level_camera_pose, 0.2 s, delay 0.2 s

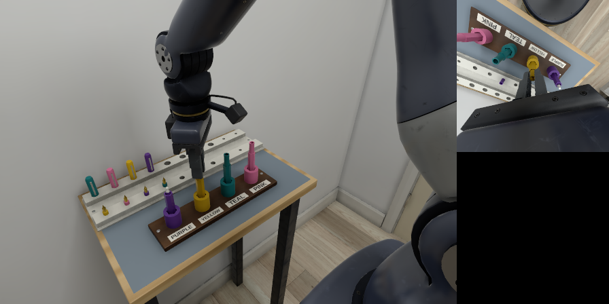R -69 338 430, 0 100 0, -12 0 -99, 10. Base. Camera 434, -2 57 82, 100 3 0
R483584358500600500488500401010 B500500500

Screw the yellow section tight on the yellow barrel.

R483585358500600500496500400000
